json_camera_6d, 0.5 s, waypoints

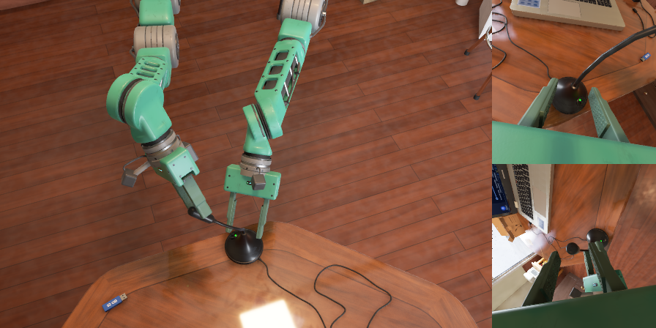R -89 88 976, 41 81 42, -50 -19 84, 50. L -4 148 1093, -16 98 14, -98 -18 13, 55. Camera 1039, 0 -58 -82
{"right": {"position": [-0.089, 0.088, 0.976], "rotation": [-0.759, 0.562, -0.329, -0.504, -0.187, 0.844], "gripper": 0.050}, "left": {"position": [-0.004, 0.148, 1.093], "rotation": [-0.152, 0.111, -0.982, -0.975, -0.179, 0.131], "gripper": 0.055}}

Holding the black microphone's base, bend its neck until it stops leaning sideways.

{"right": {"position": [-0.080, 0.105, 0.985], "rotation": [-0.755, 0.562, -0.339, -0.512, -0.181, 0.840], "gripper": 0.040}, "left": {"position": [-0.005, 0.156, 1.094], "rotation": [-0.156, 0.113, -0.981, -0.973, -0.188, 0.133], "gripper": 0.000}}
